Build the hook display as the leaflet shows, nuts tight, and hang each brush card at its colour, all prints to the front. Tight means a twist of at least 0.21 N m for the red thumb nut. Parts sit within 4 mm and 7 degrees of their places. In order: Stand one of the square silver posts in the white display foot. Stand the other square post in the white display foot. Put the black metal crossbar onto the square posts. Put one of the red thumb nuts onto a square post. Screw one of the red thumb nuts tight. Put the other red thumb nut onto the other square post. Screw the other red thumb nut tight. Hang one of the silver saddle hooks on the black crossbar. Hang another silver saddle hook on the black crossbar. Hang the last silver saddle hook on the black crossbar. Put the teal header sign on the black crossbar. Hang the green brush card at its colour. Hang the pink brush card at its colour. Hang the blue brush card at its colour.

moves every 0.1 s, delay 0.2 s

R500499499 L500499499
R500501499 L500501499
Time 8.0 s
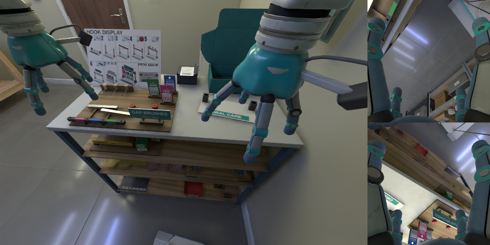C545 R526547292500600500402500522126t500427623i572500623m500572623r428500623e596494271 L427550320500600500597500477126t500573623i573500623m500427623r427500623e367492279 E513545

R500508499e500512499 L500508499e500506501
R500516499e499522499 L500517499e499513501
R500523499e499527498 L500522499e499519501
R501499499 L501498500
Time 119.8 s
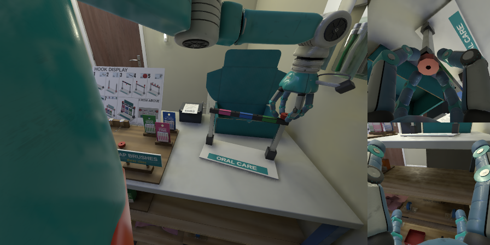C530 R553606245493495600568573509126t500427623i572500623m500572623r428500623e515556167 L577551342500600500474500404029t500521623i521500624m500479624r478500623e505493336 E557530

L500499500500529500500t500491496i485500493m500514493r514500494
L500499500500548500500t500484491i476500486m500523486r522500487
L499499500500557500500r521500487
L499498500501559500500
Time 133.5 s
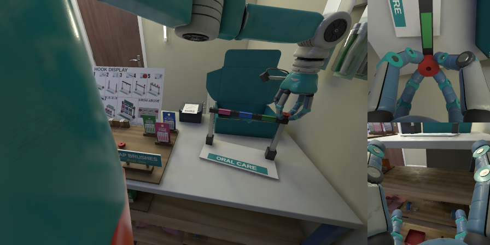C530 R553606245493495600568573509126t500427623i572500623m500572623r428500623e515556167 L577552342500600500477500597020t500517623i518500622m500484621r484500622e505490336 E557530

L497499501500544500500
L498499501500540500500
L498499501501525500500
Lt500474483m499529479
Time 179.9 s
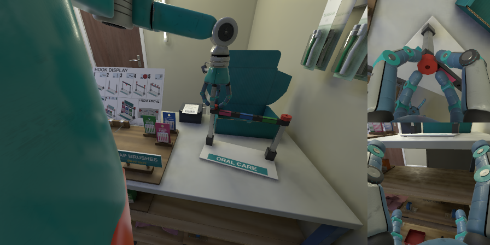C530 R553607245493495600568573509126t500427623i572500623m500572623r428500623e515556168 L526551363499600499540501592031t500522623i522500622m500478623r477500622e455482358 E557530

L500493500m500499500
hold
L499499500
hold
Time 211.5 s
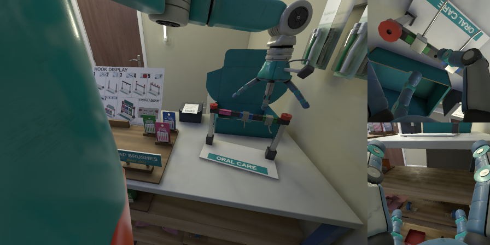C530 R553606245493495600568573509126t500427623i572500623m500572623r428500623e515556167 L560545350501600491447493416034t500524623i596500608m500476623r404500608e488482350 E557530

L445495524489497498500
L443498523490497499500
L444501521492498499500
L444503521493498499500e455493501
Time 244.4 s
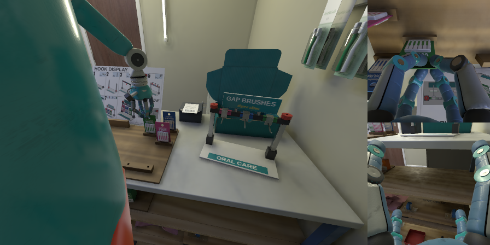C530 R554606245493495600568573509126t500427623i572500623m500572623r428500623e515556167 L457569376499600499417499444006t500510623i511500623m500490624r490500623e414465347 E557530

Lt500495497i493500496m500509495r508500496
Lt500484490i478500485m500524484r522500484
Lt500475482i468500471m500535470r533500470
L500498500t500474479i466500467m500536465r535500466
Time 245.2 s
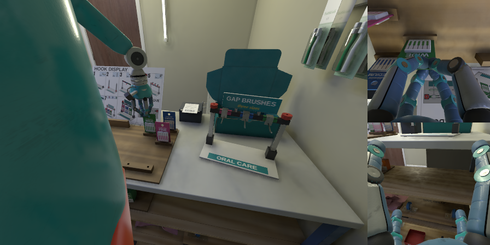C530 R554606245493495600568573509126t500427623i572500623m500572623r428500623e514556167 L457567376499600499417499444000t500506622i507500622m500494623r494500622e414463347 E557530

L500483500
L500487500
L500492500
hold
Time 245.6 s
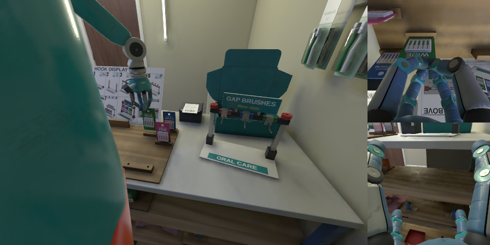C530 R554606245493495600568573509126t500427623i572500623m500572623r428500623e515556167 L457561376499600499417499444000t500506622i507500622m500494623r494500622e413458345 E557530

hold
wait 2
L505491499500501499500
L511482497500503499500
L521471493500505499500
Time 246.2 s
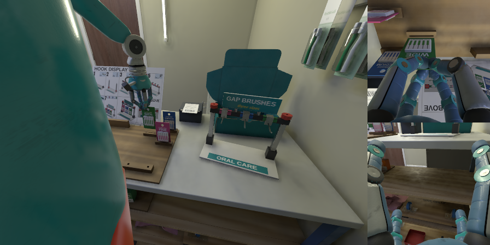C530 R554606245493495600568573509126t500427623i572500623m500572623r428500623e515556167 L457560376499600499417499444000t500506622i507500622m500494623r494500622e413458345 E557530

L530463489500507499500
L538461484500508499500
L542464478500508498500
L544471473499507498500
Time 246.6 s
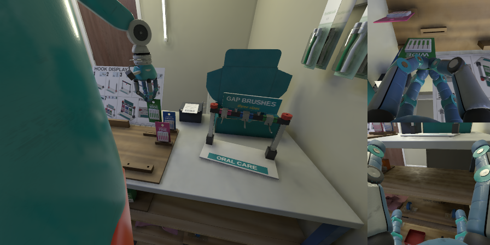C530 R554606245493495600568573509126t500427623i572500623m500572623r428500623e515556167 L466549373501600499413500450000t500506622i507500622m500494623r494500622e413454344 E557530

L547477469499507499500
L549485466500506499500e521524518
L549491465500505499500e530529520
L549497464499504499500
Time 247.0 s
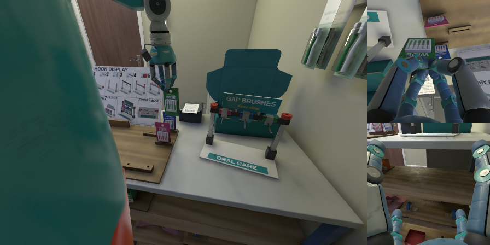C530 R554606245493495600568573509126t500427623i572500623m500572623r428500623e515556167 L485536362503600498408502460000t500506622i507500622m500494623r494500622e417458347 E557530

L549503463499503499500
L548507465500503499500
L549512465
L549516468500501500500
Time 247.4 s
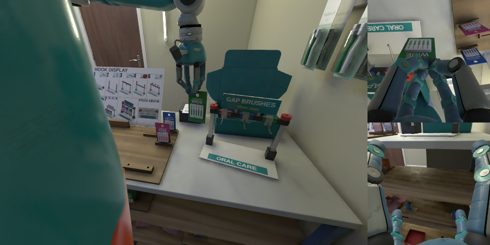C530 R554607245493495600568573509126t500427623i572500623m500572623r428500623e515556167 L509536345504600498406503467000t500506622i507500622m500494623r494500622e439478357 E557530

L550519470
L550522474501499500500
L550524478501498501500
L548525485500497501500
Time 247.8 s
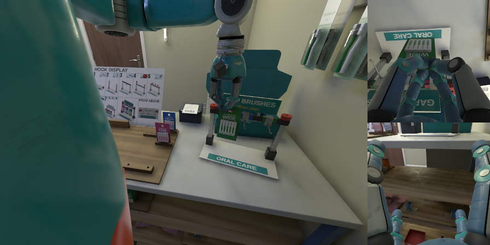C530 R553607245493495600568573509126t500427623i572500623m500572623r428500623e515556167 L528542333504600498405503468000t500506622i507500622m500494623r494500622e457488357 E557530

L544525492500497500500
L532520497501497500500
L520512499
L510505500500499499500
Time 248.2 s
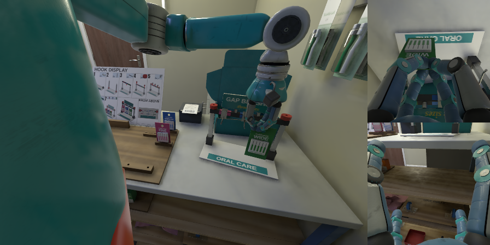C530 R553607245493495600568573509126t500427623i572500623m500572623r428500623e515556167 L549554326502600499407502464000t500506622i507500622m500494623r494500622e479498350 E557530

hold
L499499500
L499499500
hold
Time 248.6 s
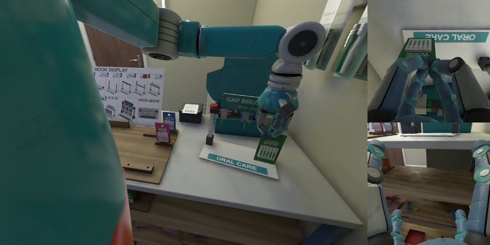C530 R553607245493495600568573509126t500427623i572500623m500572623r428500623e515556167 L555557326503600499407502463000t500506622i507500622m500494623r494500622e485500347 E557530

hold
L499498500
hold
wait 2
L499498503501500500500
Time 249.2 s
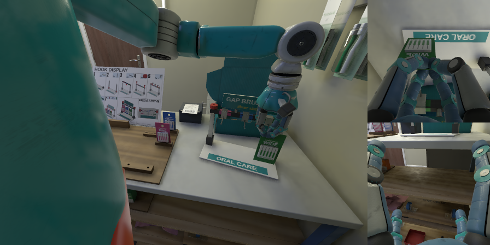C530 R553607245493495600568573509126t500427623i572500623m500572623r428500623e515556167 L555557326503600500407502463000t500506622i507500622m500494623r494500622e484500347 E557530

L500497506
L501497507501500500500
L501498507501500500500
L502500509503500499500t500477482i467500468m500535467r534500466
L504502511505500498500
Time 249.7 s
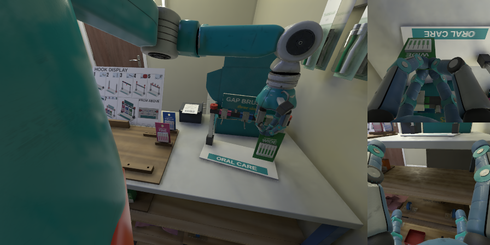C530 R553607245493495600568573509126t500427623i572500623m500572623r428500623e515556167 L555557328503600501407503463000t500506622i507500622m500494623r494500622e484499348 E557530

L505502514507500497500
L506501515508501497500
L505501513506500498500
L503501509504500498500
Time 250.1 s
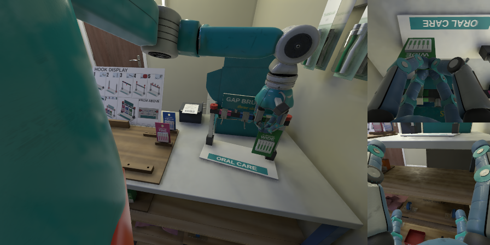C530 R553607245493495600568573509126t500427623i572500623m500572623r428500623e515556167 L558558334506599509407509463000t500506622i507500622m500494623r494500622e485499348 E557530

L501500504
hold
hold
Lt500487492i480500486m500521486r520500485
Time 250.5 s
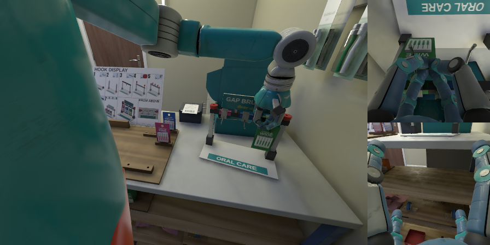C530 R553607245493495600568573509126t500427623i572500623m500572623r428500623e515556167 L559559338508599514408513464000t500506622i507500622m500494623r494500622e485499348 E557530

Lt500501500i499500500m500501500r501500500
L499499500t500501500i501500500m500499500r499500500
Lt500502500i503500500m500498500r498500500
Lt500503499i503500499m500497499r497500499
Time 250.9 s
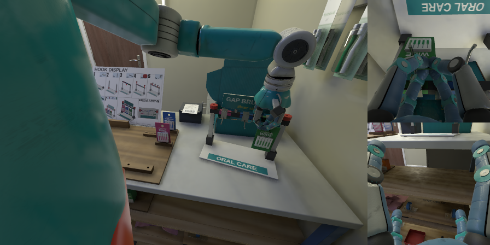C530 R553607245493495600568573509126t500427623i572500623m500572623r428500623e515556167 L559559338508599514408513464003t500509623i509500623m500492624r492500623e485499348 E557530

Li503500499m500497499r497500499
Lt500503499i503500499m500497499r497500499
Lt500502500i502500500m500498500r498500500
L500496499t500501501m500497501r498500501
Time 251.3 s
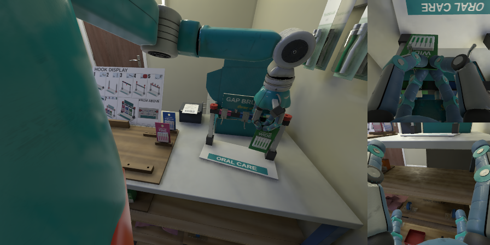C530 R553607245493495600568573509126t500427623i572500623m500572623r428500623e515556167 L559559338508599514408513464008t500511622i511500622m500489623r489500622e484499348 E557530

L500492499t500501501i501500501
L499486497t500501501i501500501r498500500e501491503
L497480494i501500501m500499500r499500500
L496478492r499500500
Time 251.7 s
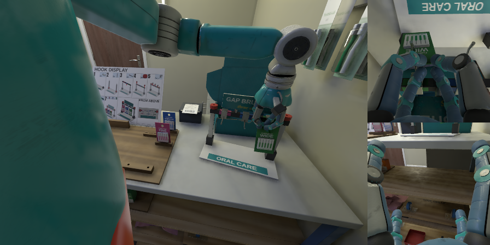C530 R554607245493495600568573509126t500427623i572500623m500572623r428500623e515556167 L559557338508599514408513464013t500513622i513500622m500487623r487500623e485498348 E557530

L496481491
L497487493
L499493497
hold
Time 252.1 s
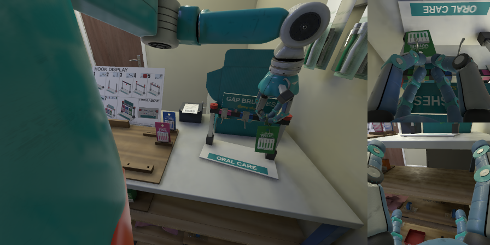C530 R553606245493495600568573509126t500427623i572500623m500572623r428500623e515556167 L558548334508599514408513464014t500514623i514500623m500486623r486500623e484493350 E557530

hold
hold
Lt500501500
hold
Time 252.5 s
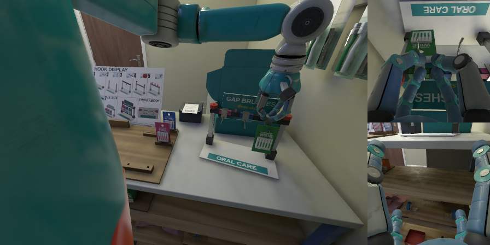C530 R553606245493495600568573509126t500427623i572500623m500572623r428500623e515556167 L558548334508599514408513464014t500514623i514500623m500486623r486500623e484493350 E557530

hold
hold
hold
L491498501500499501500t500502500i503500500m500497500r497500500
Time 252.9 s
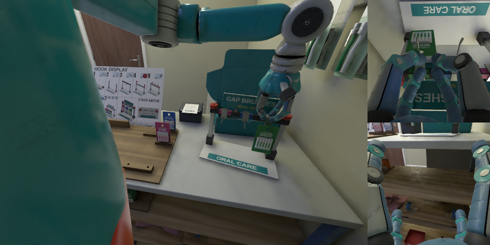C530 R553606245493495600568573509126t500427623i572500623m500572623r428500623e515556167 L558548334508599514408513464015t500514623i514500623m500486623r486500623e484493350 E557530

L481497503500498501500
L467497508499497501500
L456497511499496501500
L449500514498496501500
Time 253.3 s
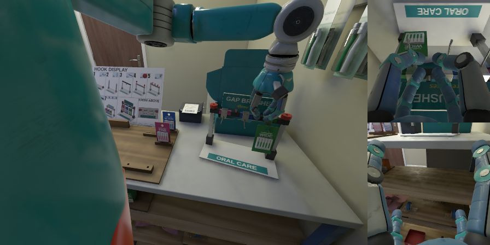C530 R553606245493495600568573509126t500427623i572500623m500572623r428500623e515556167 L549547336506599514408511461019t500516623i516500623m500484623r484500623e477492352 E557530

L445502516498496501500
L445505518498496502500
L445507519498496502500
L445508520497496501500e447479500
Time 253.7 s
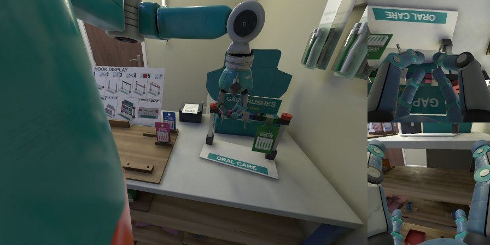C530 R554606245493495600568573509126t500427623i572500623m500572623r428500623e515556167 L527549343504599511411509456020t500516623i517500623m500483623r483500623e455489357 E557530

L446509520497496501500
L447512520497496501500
L447514521496496501500
L451514519496496501500
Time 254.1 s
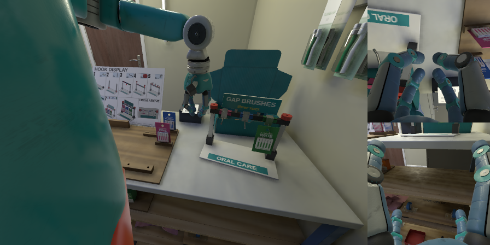C530 R553606245493495600568573509126t500427623i572500623m500572623r428500623e515556167 L506553350502600508413506451020t500516623i517500623m500483623r483500623e438482357 E557530

L456514517496496501500
L467512513497497501500
L479508509498497501500
L490503504
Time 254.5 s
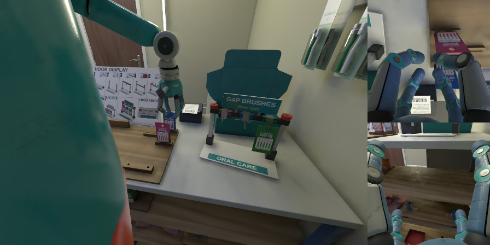C530 R554606245493495600568573509126t500427623i572500623m500572623r428500623e515556167 L484560358500600501417501445020t500516623i517500623m500483623r483500623e421471352 E557530

hold
hold
L500499500
L500500500
L501504499499500500500
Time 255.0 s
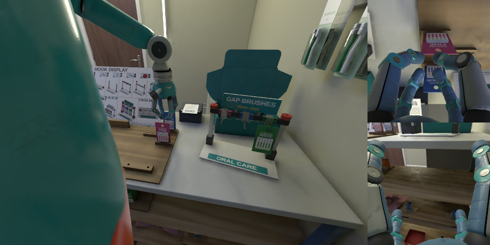C530 R554606245493495600568573509126t500427623i572500623m500572623r428500623e515556167 L482561359500600500417500444020t500516623i517500623m500483623r483500623e420471351 E557530

L501509499
L500514499499500500500
L500516499
L500512500
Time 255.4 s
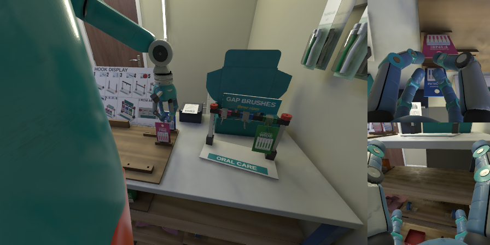C530 R554606245493495600568573509126t500427623i572500623m500572623r428500623e515556167 L482565359500600499417499444020t500516623i517500623m500483623r483500623e421474352 E557530

L500508499
hold
hold
hold
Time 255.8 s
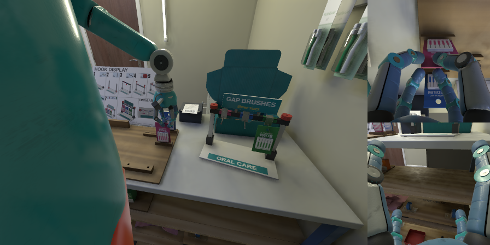C530 R553606245493495600568573509126t500427623i572500623m500572623r428500623e515556167 L482570359500600499417499444020t500516623i517500623m500483623r483500623e422477352 E557530

Lt500496500i495500500m500505500r504500500
hold
Lt500496500i495500500m500505500r504500500
Lt500496500i495500500m500506500r505500500
Lt500496500i495500500m500506500r505500500
Lt500496500i495500500m500506500r505500500
